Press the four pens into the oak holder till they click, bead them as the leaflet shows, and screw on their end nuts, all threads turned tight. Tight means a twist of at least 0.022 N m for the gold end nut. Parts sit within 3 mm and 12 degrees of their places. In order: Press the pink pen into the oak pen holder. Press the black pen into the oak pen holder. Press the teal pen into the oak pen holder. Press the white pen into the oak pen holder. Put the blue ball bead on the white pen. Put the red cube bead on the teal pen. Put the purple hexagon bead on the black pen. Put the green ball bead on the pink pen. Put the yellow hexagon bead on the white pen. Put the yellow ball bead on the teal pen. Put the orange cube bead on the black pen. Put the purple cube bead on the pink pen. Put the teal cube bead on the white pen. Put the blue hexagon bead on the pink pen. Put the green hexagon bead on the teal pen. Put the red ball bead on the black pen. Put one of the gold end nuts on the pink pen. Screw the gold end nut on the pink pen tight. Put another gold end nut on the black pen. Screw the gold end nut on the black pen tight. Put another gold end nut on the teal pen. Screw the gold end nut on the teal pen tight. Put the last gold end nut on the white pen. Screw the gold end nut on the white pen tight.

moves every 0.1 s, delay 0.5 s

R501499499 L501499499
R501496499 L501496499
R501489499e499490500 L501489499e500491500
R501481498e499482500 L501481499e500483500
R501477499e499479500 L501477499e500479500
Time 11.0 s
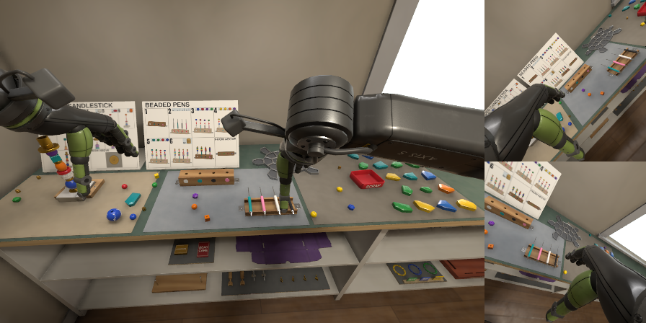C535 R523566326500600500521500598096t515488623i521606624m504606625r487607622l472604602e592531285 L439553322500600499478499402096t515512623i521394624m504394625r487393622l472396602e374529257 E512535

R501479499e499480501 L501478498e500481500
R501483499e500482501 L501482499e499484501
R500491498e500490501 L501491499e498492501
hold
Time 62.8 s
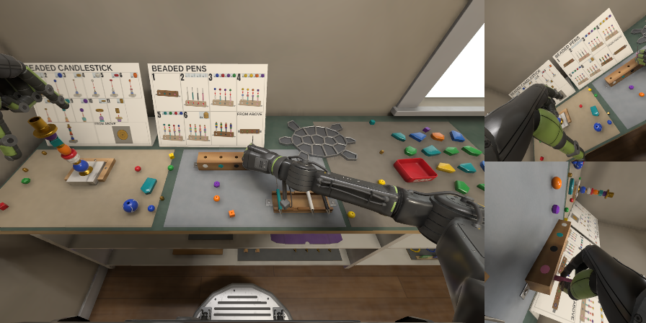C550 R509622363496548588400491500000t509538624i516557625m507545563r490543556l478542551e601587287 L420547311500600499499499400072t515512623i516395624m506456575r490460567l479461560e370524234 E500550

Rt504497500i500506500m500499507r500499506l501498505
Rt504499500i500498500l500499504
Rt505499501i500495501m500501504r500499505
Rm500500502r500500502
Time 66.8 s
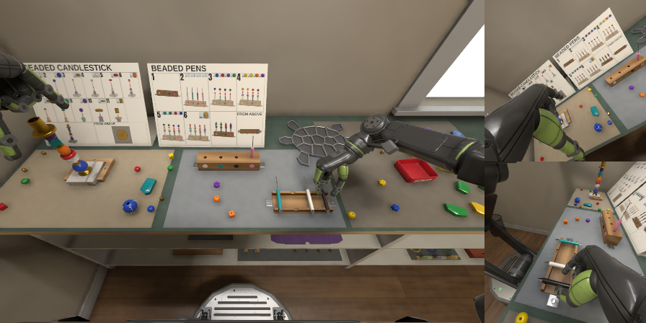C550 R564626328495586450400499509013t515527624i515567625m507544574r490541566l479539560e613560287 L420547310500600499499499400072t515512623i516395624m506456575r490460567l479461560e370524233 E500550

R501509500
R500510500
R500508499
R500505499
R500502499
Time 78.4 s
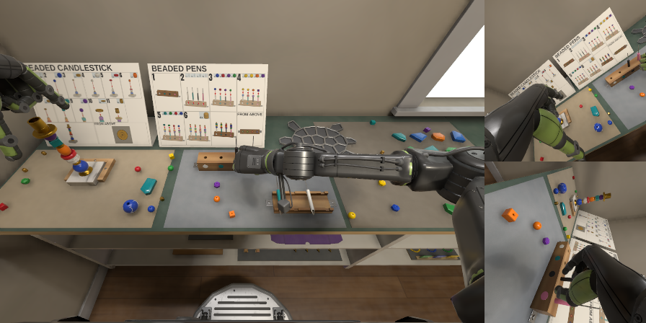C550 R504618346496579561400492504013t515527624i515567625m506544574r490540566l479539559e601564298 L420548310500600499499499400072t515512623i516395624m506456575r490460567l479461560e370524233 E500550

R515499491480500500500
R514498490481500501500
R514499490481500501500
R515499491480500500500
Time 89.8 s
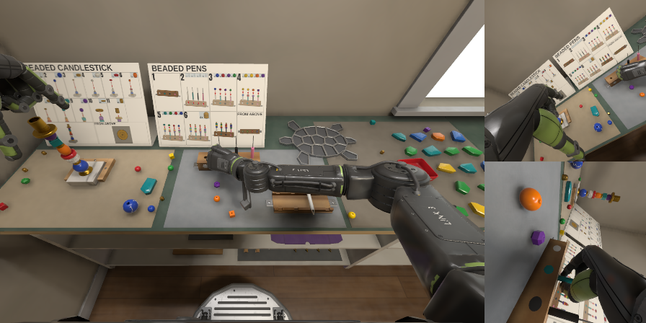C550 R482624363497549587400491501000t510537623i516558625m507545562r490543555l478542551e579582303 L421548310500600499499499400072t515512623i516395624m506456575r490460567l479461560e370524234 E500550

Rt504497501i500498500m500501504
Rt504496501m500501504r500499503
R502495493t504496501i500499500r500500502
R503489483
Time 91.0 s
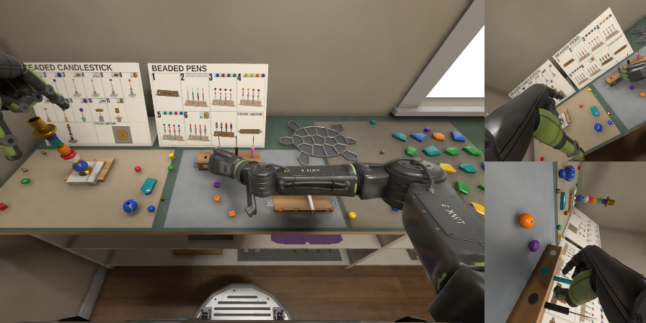C550 R486619354497555584400492502015t517525625i515567626m507543574r490540566l478539559e585577303 L421548310500600499499499400072t515512623i516395624m506456575r490460567l479461560e370523233 E500550

R529497491481500500500
R526497492483500500500
R524498493485500500500
R522498495486501500500e502471495
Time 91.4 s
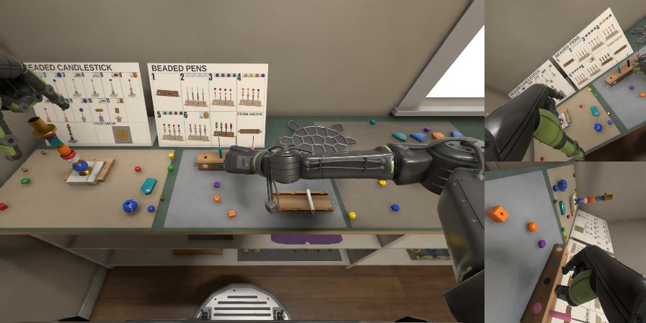C550 R498618348497575566400493503014t515526625i515567626m507543574r490540566l478539559e595562302 L421548310500600499499499400072t515512623i516395624m506456575r490460567l479461560e370523233 E500550

R520498495487501500500e510494492
R520499493487501500500e516512490
R524499491485500500500e517518489
R529499491482500500500e518517487
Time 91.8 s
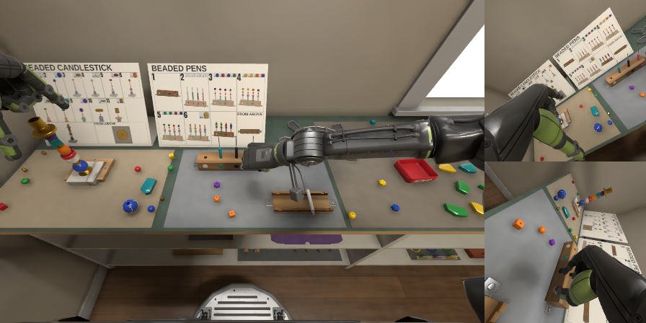C550 R510618344496590543400494505013t515526625i515567626m507543574r490540566l478539559e600544300 L420548310500600499499499400072t515512623i516395624m506456575r490460567l479461560e370524233 E500550

R530498490481500501500e514515489
R530498491481500501500e509510492
R530499491480500500500
R529499491480499500500
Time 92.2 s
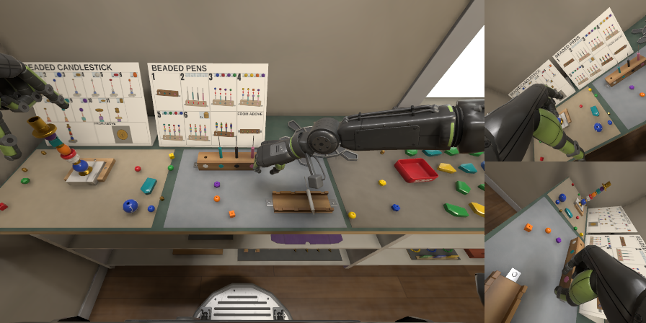C550 R519618341497597524400495507013t515526625i515567626m507543574r490540566l478539559e604539296 L421548310500600499499499400072t515512623i516395624m506456575r490460567l479461560e370524233 E500550

R529499491481500500500
R530501491481500500500
R529502492481500500500
R525505492482500499500e494505506
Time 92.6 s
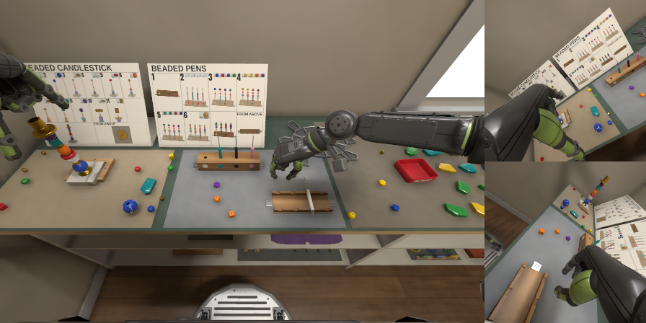C550 R532617336496600497400496508013t515526625i515567626m507543574r490540566l478539559e610545291 L420547310500600499499499400072t515512623i516395624m506456575r490460567l479461560e370523233 E500550

R518513494488499499500
R510518496495500500500
R505517497
R502510499
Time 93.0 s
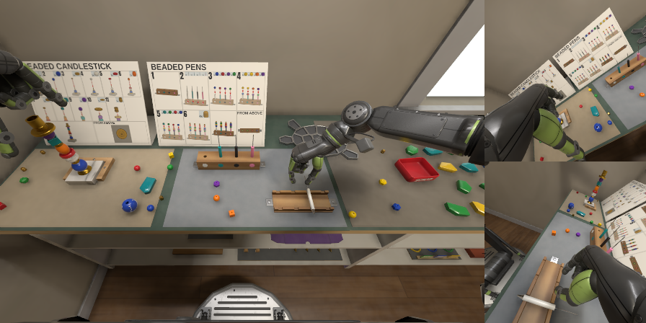C550 R545617332495594467400498509013t515526625i515567626m507543574r490540566l478539559e612548290 L420546310500600499499499400072t515512623i516395624m506456575r490460567l479461560e370523233 E500550

R500505499
hold
hold
hold
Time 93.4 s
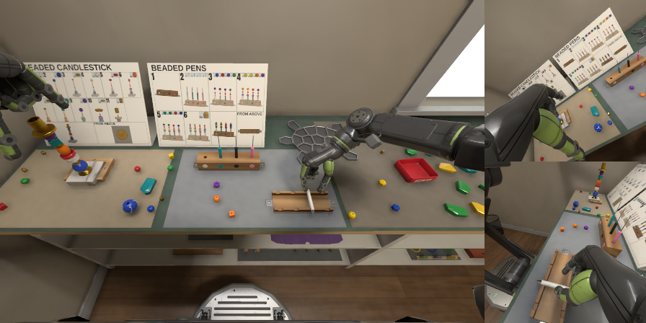C550 R553623329495587450400500509013t515526625i515567626m507543574r490540566l478539559e610553292 L420547310500600499499499400072t515512623i516395624m506456575r490460567l479461560e370523233 E500550

hold
R500503499500499500500
R499507499
R499510499
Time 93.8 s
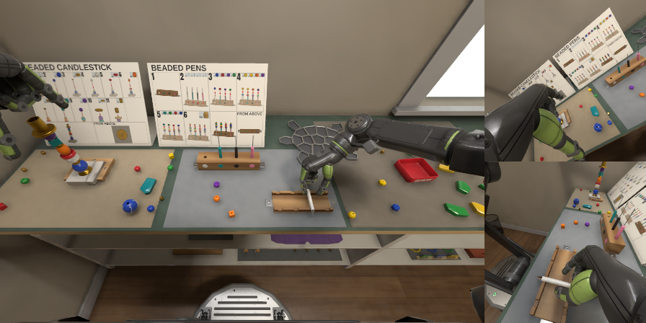C550 R553626328495587450400500509013t515526625i515567626m507543574r490540566l478539559e609555292 L420547310500600499499499400072t515512623i516395624m506456575r490460567l479461560e370523233 E500550

R500511499500500499500
R500508498
R500504499500500500500
R500502499
hold
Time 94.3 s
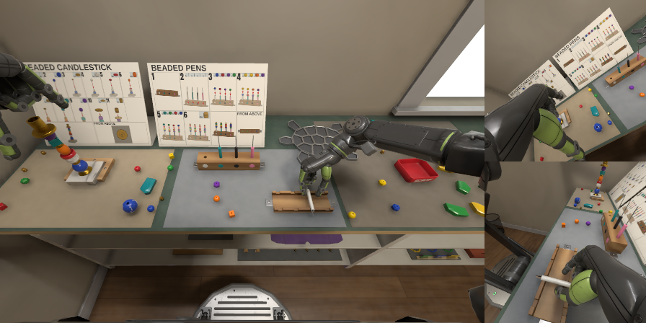C550 R553628329496587450400500508013t515526625i515567626m507543574r490540566l478539559e608556293 L420547310500600499499499400072t515512623i516395624m506456575r490460567l479461560e370523233 E500550

hold
hold
Rt500506500i500494500
hold
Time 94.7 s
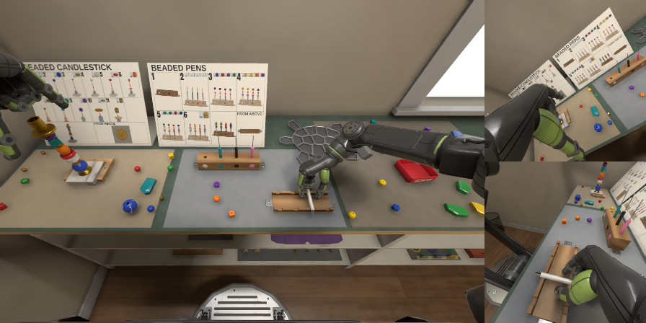C550 R553631328496587450400501508013t515526625i515567626m507543574r490540566l478539559e608558293 L420547310500600499499499400072t515512623i516395624m506456575r490460567l479461560e370523233 E500550

Rt500506500i500494500
Rt500506500i501494500
Rt500506500i501494500
Rt500506500i501494500
Rt500502499i500497499
Rt501513495i502487495m500500498r500500499l501500499
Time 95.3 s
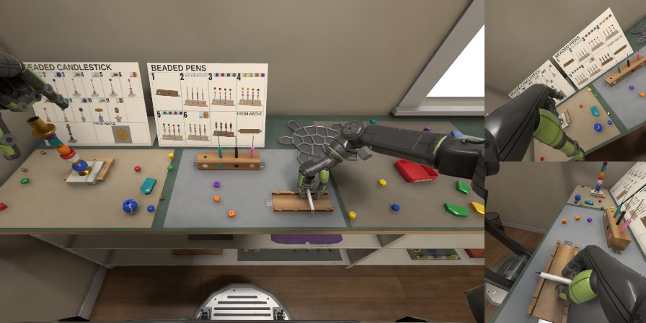C550 R553632328496587450400500508008t515530625i515563626m507543574r490540566l478539559e607558293 L420547310500600499499499400072t515512623i516395624m506456575r490460567l479461560e370523233 E500550

Rt502524490i504476489m500500497r500500497l501500497
Rt504532485i506470484m500500497
Rm500500497r500500497
Ri505470484m500500497r500500497l501501497
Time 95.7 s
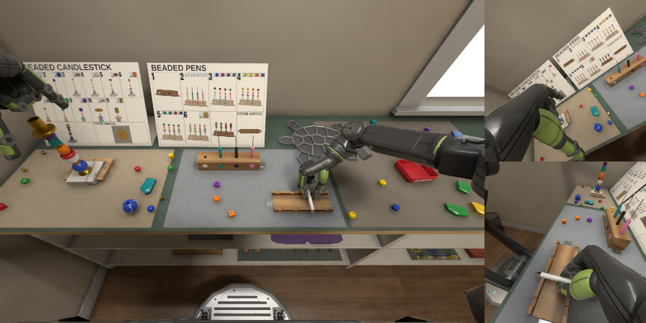C550 R553632328496587450400500508000t515535625i516558626m507543574r490540566l478539559e607558293 L420547310500600499499499400072t515512623i516395624m506456575r490460567l479461560e370523233 E500550

Rm500500497
Rm500500497r500500497
Rm500500497r500500497l500500498
R500493499
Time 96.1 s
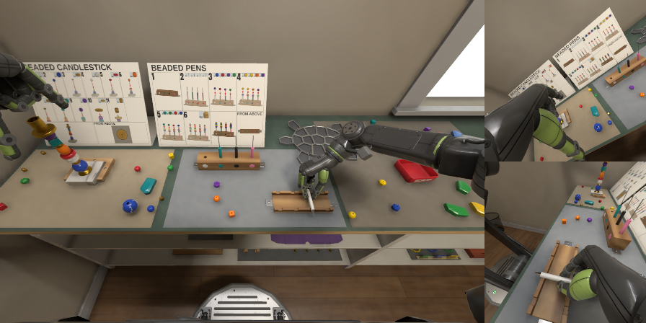C550 R553632328496587450400500508000t515537624i517556626m507543572r490540564l479539557e607558293 L420547310500600499499499400072t515512623i516395624m506456575r490460567l479461560e370523233 E500550

R500482499m500500497r500501497l500500498e503490499
R496471500502500500500e506482496
R489464499504500500500e507480495
R480467498508500500500m500501498r499501499l500501499e507479495
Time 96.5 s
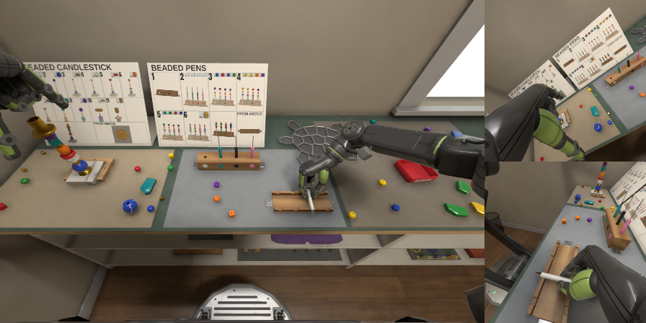C550 R553632328496587450400500508000t515537624i516556625m507543568r490540561l479540554e607558293 L420547310500600499499499400072t515512623i516395624m506456575r490460567l479461560e370523233 E500550

R471477497514500500500
R466487496517500500500
R463492496518500500500m500501499r500502499l500501499
R461493497518500501500
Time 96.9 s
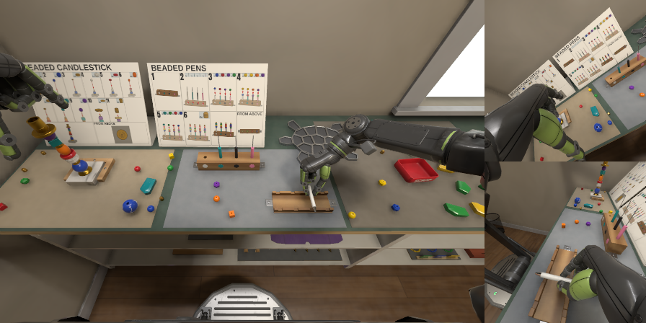C550 R552625328496587451400500508000t515537624i516556625m507543565r491541557l479540552e609554292 L420547310500600499499499400072t515512623i516395624m506456575r490460567l479461560e370523233 E500550

R461493497518500501500e493486506
R462493498518500500500e487480510
R463493500519500500500e483478512
R464495503519501501500e477476514
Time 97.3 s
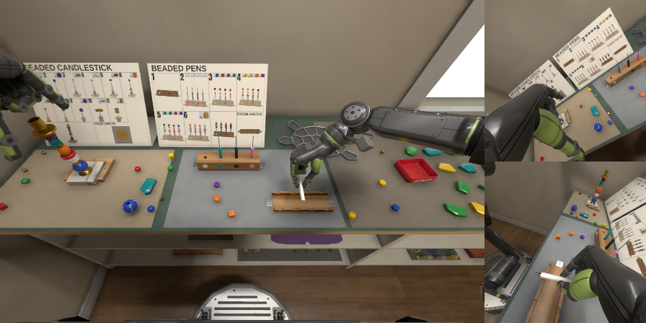C550 R540615328497595468400499508000t515537624i516556625m507544563r490542557l479541551e611547290 L420548310500600499499499400072t515512623i516395624m506456575r490460567l479461560e370524233 E500550

R465494506519501501500e473475515
R467494509518500500500e473484515
R468495511517499500500e477502515
R469495515518499501500e484521514
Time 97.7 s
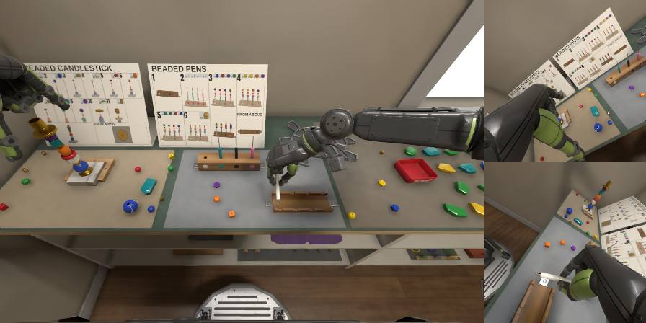C550 R523613329497600495400497507000t515537624i516556625m507545563r490543556l478542550e608541293 L420548310500600499499499400072t515512623i516395624m506456575r490460567l479461560e370524234 E500550

R471496519519500501500
R472496522519501501500
R471496523519501501500
R470495523519501500500
